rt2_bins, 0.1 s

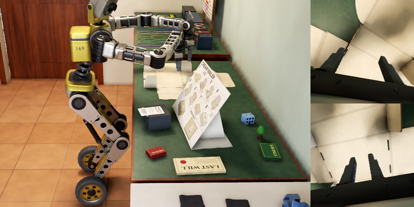R 503 -39 100, 10 11 -99, -7 -99 -11, 28. L 582 104 113, 0 -6 -100, 23 -97 5, 80. Base. Camera 55 -2137 915, 13 89 -44, 99 -14 3

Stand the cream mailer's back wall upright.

0 122 135 127 131 123 129 190 129 130 128 128 129 143 71 128 128 128
